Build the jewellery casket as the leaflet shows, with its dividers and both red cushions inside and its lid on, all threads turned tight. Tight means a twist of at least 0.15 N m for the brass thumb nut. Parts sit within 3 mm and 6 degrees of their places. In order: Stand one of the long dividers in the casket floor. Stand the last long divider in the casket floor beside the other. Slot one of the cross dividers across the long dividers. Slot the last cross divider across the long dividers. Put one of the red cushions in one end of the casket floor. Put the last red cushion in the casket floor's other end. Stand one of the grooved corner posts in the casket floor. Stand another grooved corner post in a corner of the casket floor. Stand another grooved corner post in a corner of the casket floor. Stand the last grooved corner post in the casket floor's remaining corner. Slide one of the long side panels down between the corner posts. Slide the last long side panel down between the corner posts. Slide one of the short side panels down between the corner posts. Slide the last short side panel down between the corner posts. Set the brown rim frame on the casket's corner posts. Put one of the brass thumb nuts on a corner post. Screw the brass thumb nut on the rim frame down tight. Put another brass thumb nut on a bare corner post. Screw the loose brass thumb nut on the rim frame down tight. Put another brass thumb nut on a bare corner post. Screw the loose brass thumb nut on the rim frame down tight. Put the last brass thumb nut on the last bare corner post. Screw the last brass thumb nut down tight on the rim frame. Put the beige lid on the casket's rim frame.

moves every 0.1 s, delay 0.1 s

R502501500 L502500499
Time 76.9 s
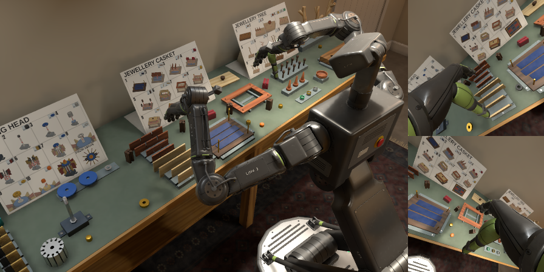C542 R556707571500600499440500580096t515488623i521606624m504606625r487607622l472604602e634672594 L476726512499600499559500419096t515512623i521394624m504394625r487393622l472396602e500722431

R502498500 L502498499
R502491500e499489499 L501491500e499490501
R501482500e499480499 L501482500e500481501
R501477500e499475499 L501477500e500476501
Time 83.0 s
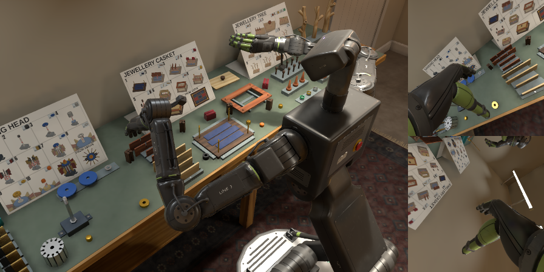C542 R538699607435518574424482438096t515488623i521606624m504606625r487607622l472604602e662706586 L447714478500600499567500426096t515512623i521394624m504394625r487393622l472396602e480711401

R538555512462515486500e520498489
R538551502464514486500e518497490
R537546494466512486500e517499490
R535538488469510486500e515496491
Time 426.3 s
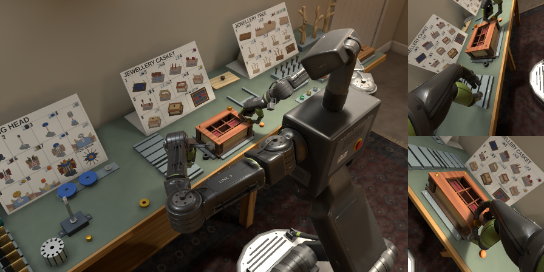C542 R543766561491599496408493539006t518532606i524561608m507544567r490540559l479539554e632698593 L481753492500600500486500401013t515467624i523439625m506439626r491460566l479461559e483698394

Rm500500497r500501498l500501498
R501501498500501501500
R501501498500503501500
R500501498499506500500t503515492i497484490m500501498r499501499l500501499
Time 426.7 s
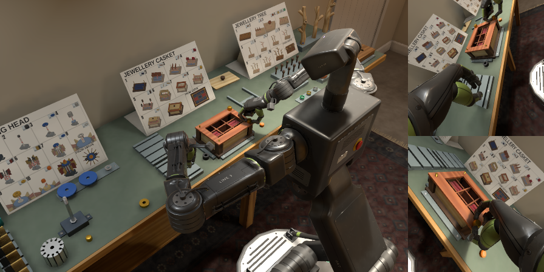C542 R543766561490599497409492542006t517532606i524561608m507544564r490541558l479540552e632698593 L480754491500600500486500401013t515467624i523439625m506439626r491460566l479461559e483698394

R500501499499510500500
R501501499499512500500
R501502501499513499500t508515491r500501499l500501499
R501502501499512499500
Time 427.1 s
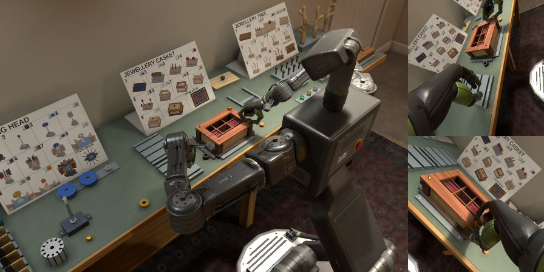C542 R543766560491599497418494557006t514532606i521562609m507545563r490542556l478542551e628700593 L480754491500600500486500401013t515467624i523439625m506439626r491460566l479461559e483698394

R502502502499509500500
R501501501500499500500
Rt502513493i501485490r500501500
hold
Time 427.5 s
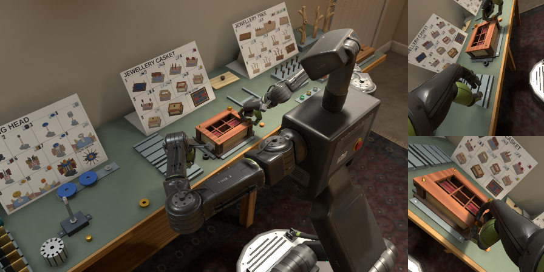C542 R542766560491599496419494558005t520534605i518561608m507545563r490542556l478542551e627701593 L480754491500600500486500401013t515467624i523439625m506439626r491460566l479461559e483698394

hold
Ri503486491
R502501500500500500500
hold
hold
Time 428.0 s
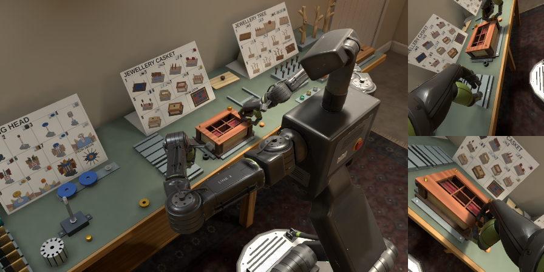C542 R542766560491600496418495558005t519534605i518561608m507545563r490543556l478542551e626701593 L480754491500600500486500401013t515467624i523439625m506439626r491460566l479461559e483698394

hold
Rt498512495i504483490
Ri503484490
Rt497504500i503484491
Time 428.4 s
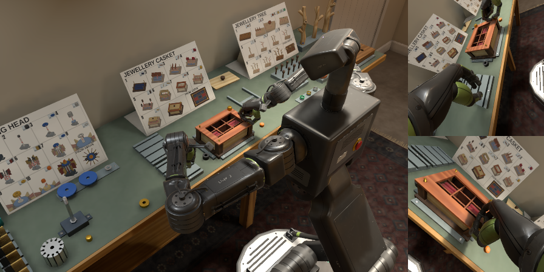C542 R541766560491600497419494558000t522545599i518558607m507545563r490543556l478542551e626701593 L480754491500600500486500401013t515467624i523439625m506439626r491460566l479461559e483698394

Rt497504499
Rt498504499i503484490
Rt497499501i501490493m500499503r500499502l500499501
Rt496489504i500502497m500498507r500497504l501498505
